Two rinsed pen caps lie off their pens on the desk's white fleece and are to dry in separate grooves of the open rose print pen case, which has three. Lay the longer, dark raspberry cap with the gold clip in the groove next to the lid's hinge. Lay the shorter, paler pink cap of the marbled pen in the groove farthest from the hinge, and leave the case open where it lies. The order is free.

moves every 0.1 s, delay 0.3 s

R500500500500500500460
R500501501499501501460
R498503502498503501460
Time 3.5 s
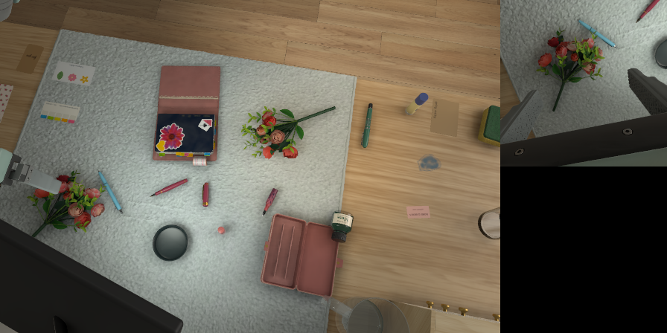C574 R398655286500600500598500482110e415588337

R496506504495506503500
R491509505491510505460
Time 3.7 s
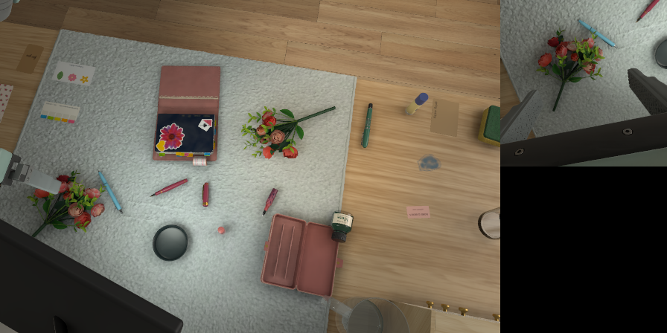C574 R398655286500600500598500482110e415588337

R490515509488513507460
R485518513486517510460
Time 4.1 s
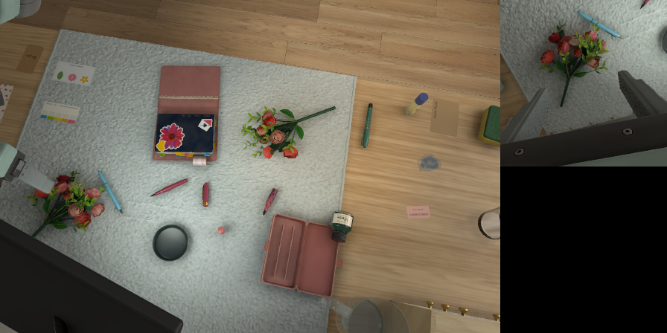C574 R396658288495599491596502471083e422591341

R480520516481521513500
R477514513479522514500
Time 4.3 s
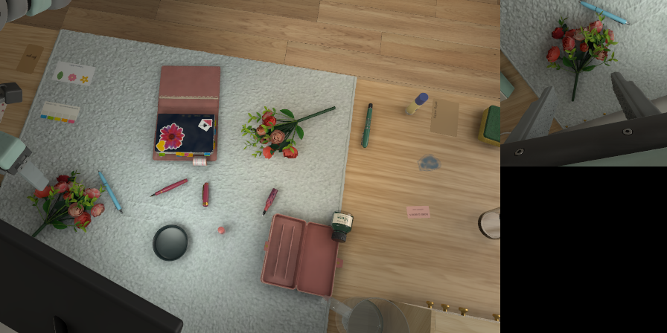C574 R391663291484597479589505455064e434597352

R482516515482520512500
R486513511485516510500
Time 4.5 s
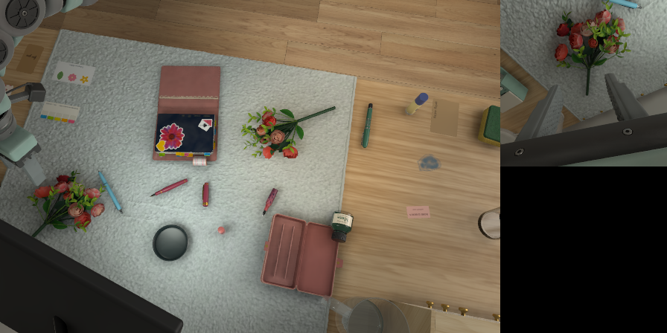C574 R387667294473592471581506442046e439608361

R490510509489512508500
R494507506492507505500
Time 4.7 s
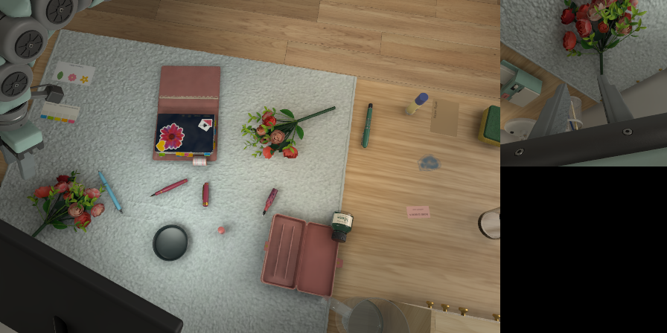C574 R384670297463586466573504432034e441612366

R497503503495504503500
R499501501
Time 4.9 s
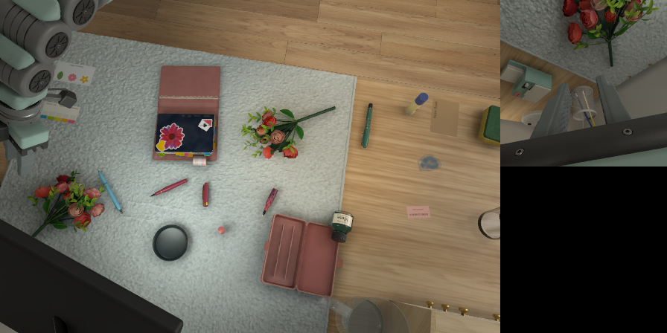C574 R381673300453579462564502423034e444619375

hold
hold
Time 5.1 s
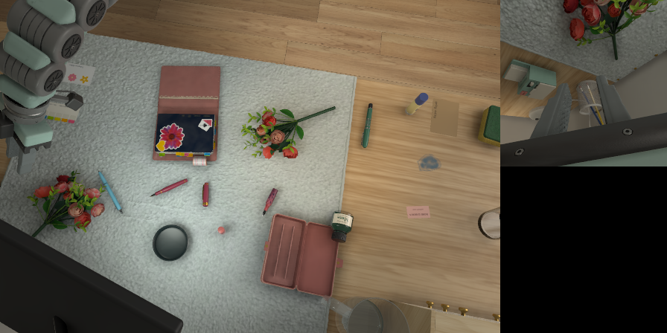C574 R380674301450577461562500422034e445620377

hold
B500502500
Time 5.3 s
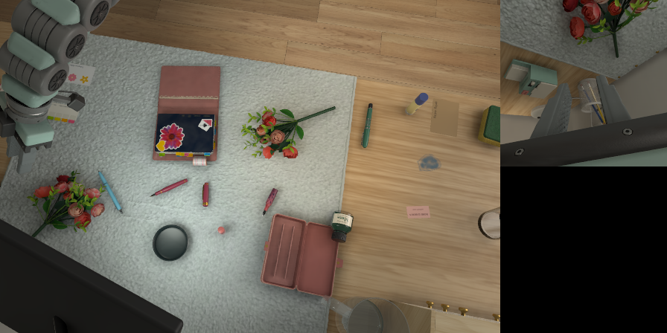C574 R380674301449576460561500421034e445621378

B501507500
B501515500
B502524500
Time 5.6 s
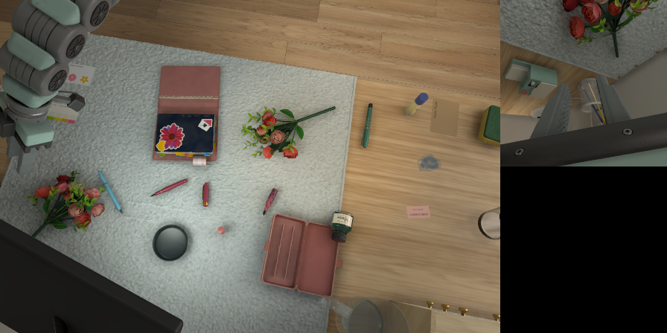C574 R380674301449576460561500421034e445621378

B502532499
B503539499
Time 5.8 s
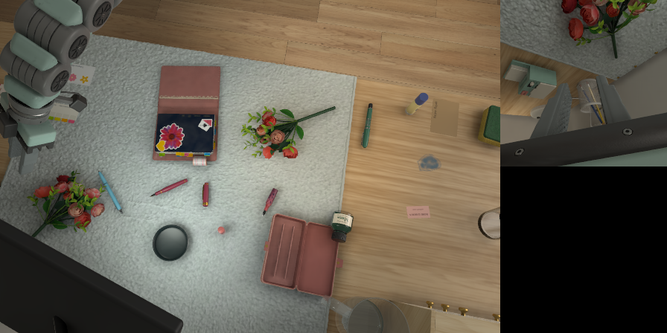C574 R382674300449576460561500421034e446621378

B503546500
B504552500
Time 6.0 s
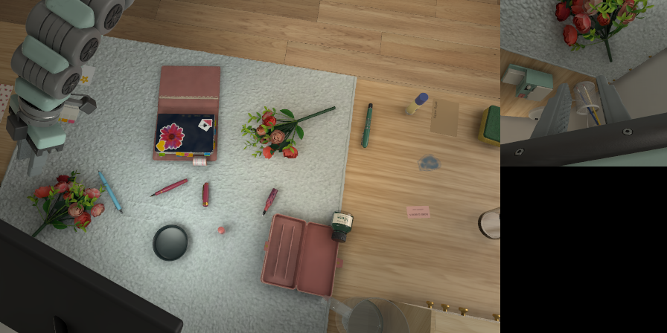C574 R389674298449576460561500421034e454621376

B505557499
B505561499
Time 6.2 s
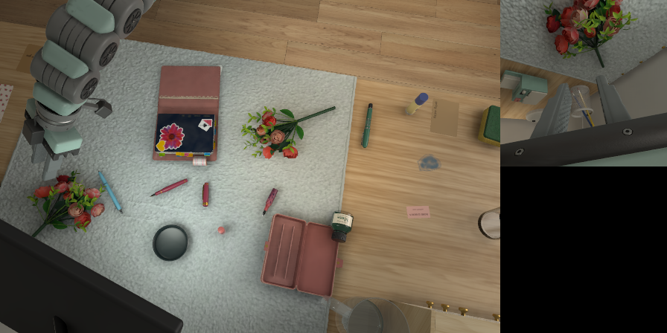C574 R396674297449576461561500421034e459621374

B505565499
B505567499
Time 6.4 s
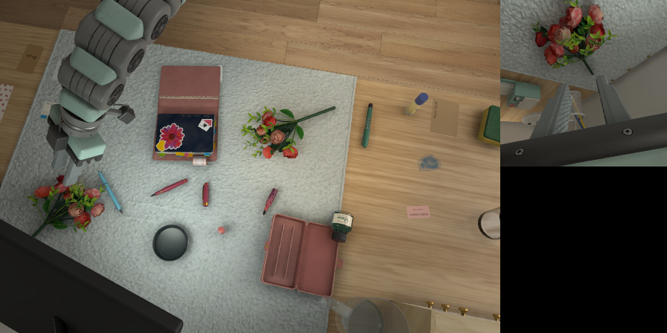C574 R411674293449576461561500421034e476621370

B505569499
B505571499
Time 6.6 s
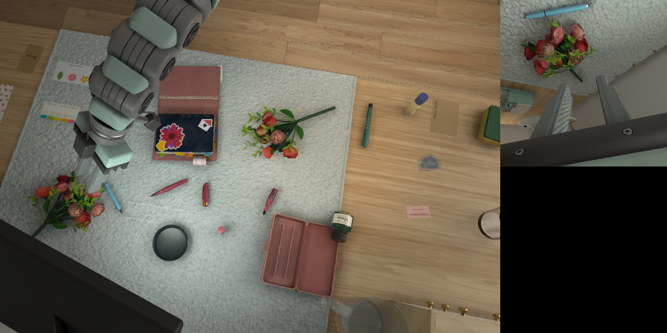C574 R424674289449577461561500421034e489621366

B505571499
R500500500 B506570499
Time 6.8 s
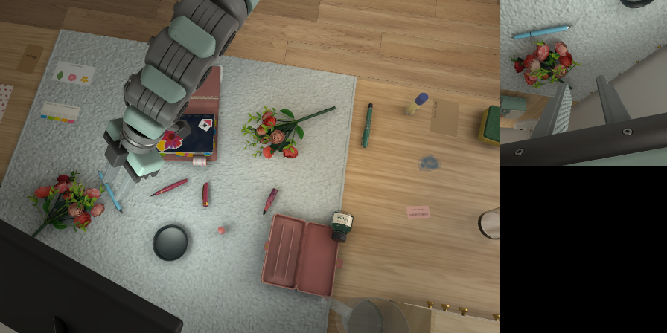C574 R438674285449576461561500421034e504621362

B505567499
B505564499
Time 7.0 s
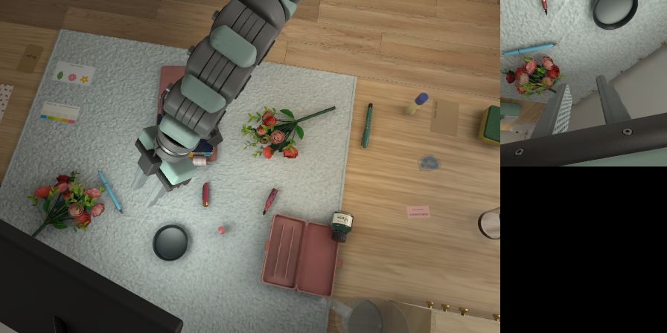C574 R450674282449577461561500421034e511621360

B505561500
B504557500
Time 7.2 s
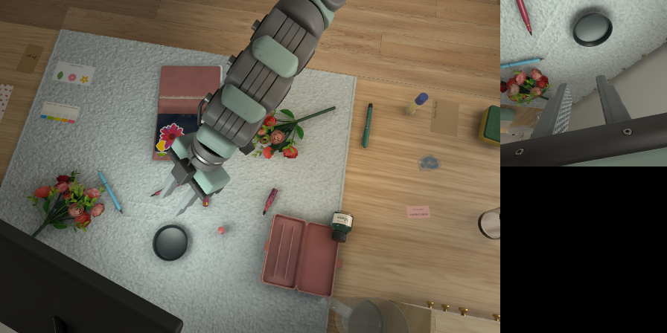C574 R464674278449576461561500421034e526621356

B504551499
B503545499
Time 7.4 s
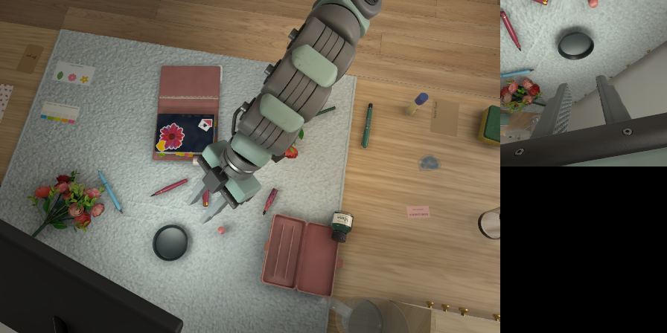C574 R477674275449576461561500420034e540621353

B503538500
B502531500
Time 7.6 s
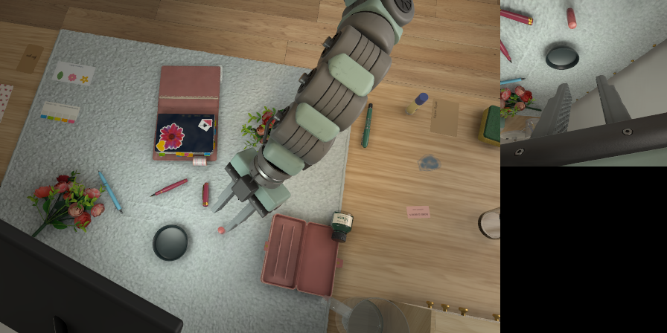C574 R492674271449577461561500420034e557621348

B502523499
B501516499
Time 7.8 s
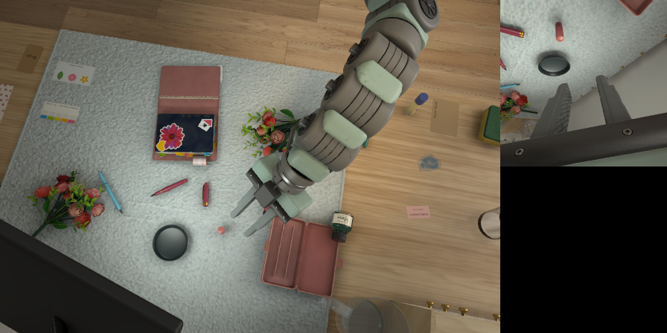C574 R500674269449577461560500420034e566621345

hold
hold
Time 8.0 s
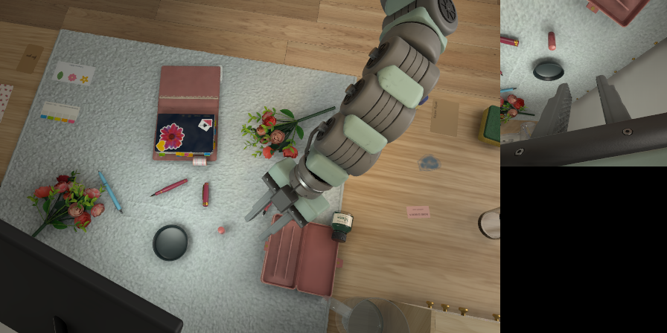C574 R504674268449576461560500420034e569621345

hold
hold
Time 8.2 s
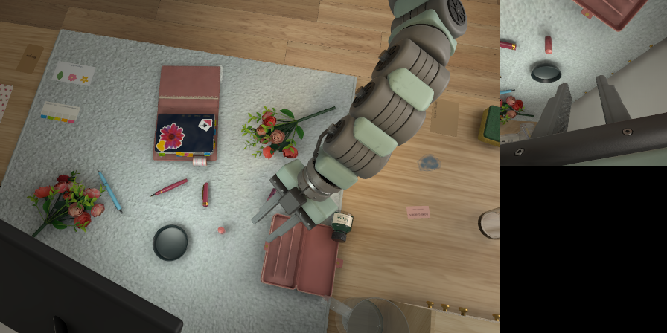C574 R507674267449577461560500420034e573621344

hold
R498503501
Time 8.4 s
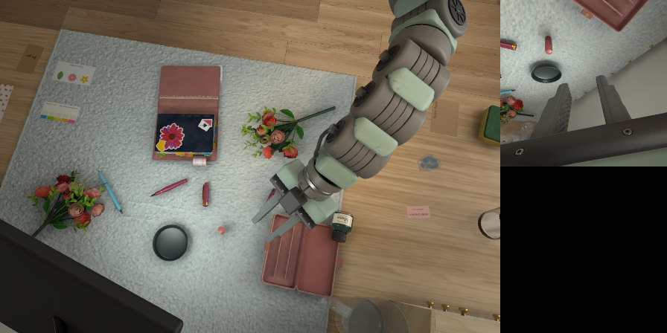C574 R506674267449576461560500420034e572621344

R495507502
R491514504
R487520506
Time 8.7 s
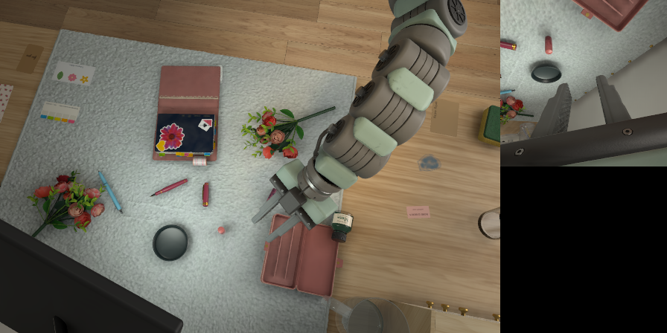C574 R506674267449576461560500420034e572621344

R482528508
R478533509500499500500
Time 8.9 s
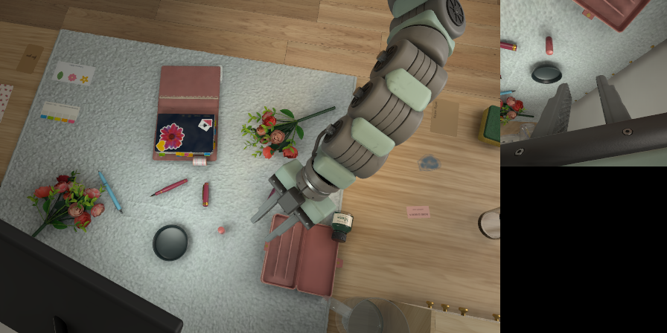C574 R505676268449576461560500420034e571623344

R476536510
R477535510
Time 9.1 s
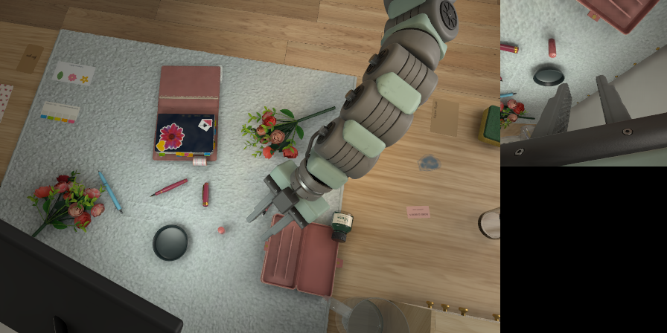C574 R502681269449576461560500420034e568626345

R481531509
R484524508
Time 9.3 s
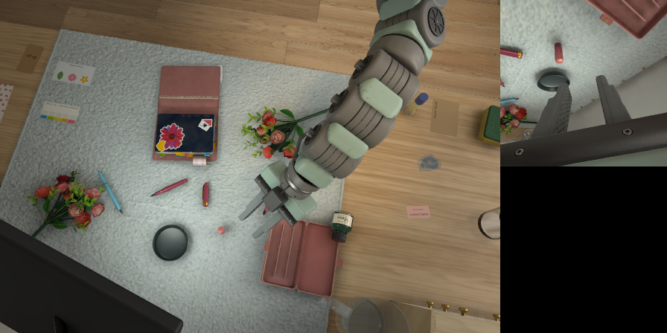C574 R497688271449577461561501421034e564630346

R490516504
R494510503500499499500
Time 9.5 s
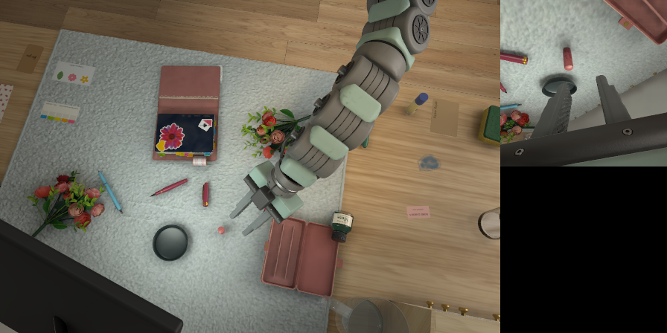C574 R493696273449577461561501421034e561634347

R498505502
hold
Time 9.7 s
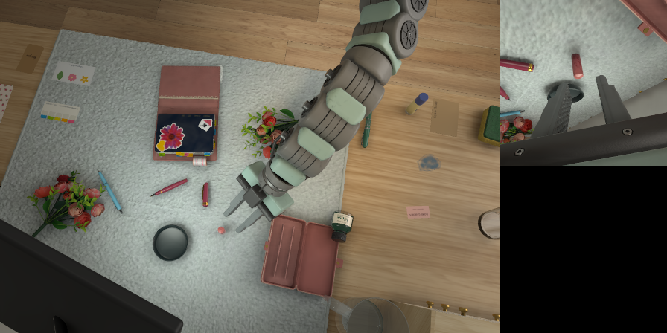C574 R489700274449576461561500421034e559637348

hold
hold
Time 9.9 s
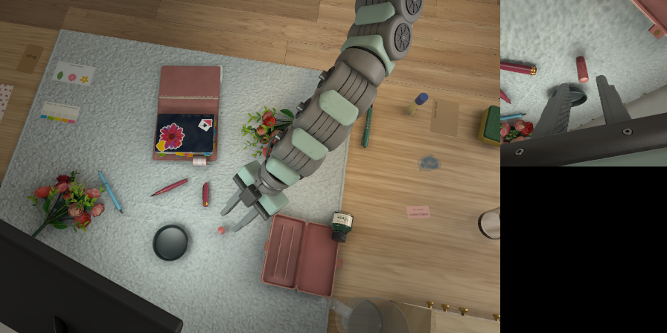C574 R488702275449577461561500421034e558637349

R499503498
R498507497
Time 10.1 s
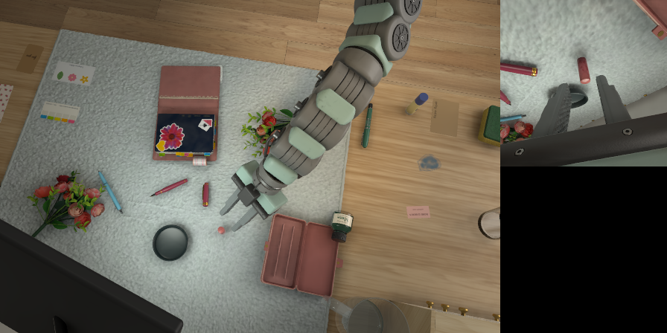C574 R488702275450577461561500421034e558637349

R495512496
R493516495
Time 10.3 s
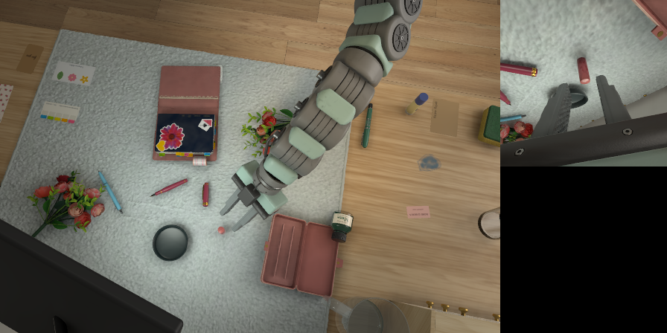C574 R488702274450577461562500421034e557637348

R492518494
R494517495
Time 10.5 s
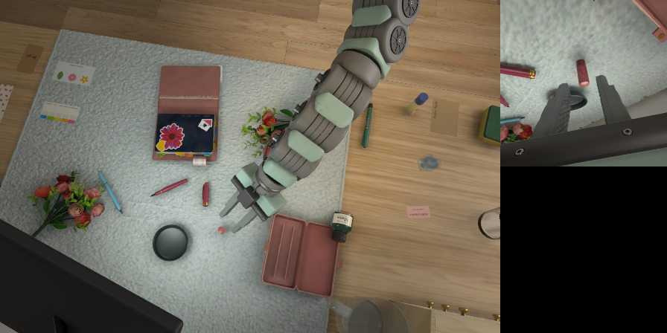C574 R488705274450577461561500421034e556639348

R495513496
R496508497
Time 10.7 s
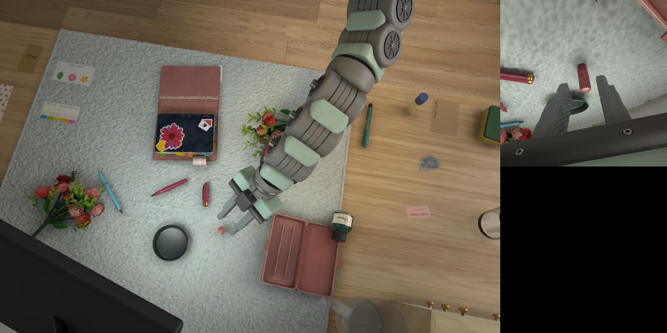C574 R486709272449577461561500421034e553641347

hold
R500501500
